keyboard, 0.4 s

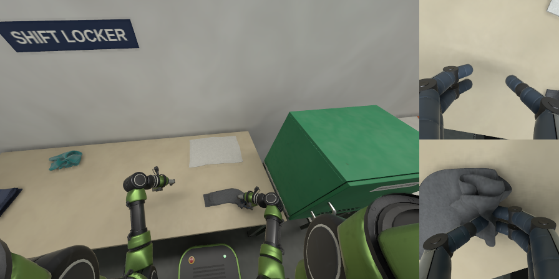R 210 913 287, -19 98 12, 82 22 -53, 5, tips 0 -9 140, 12 13 143, -12 13 143. L -256 780 341, -3 97 26, 96 -5 29, 45, tips 0 32 146, 12 -30 147, -12 -31 147. Base. Head -5 48. Camera 1731, 0 74 67, 100 0 0

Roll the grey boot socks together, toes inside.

R> a2 w1 i1 j2 x5 thumb 0 -2 3 index 0 2 2 middle 0 1 1
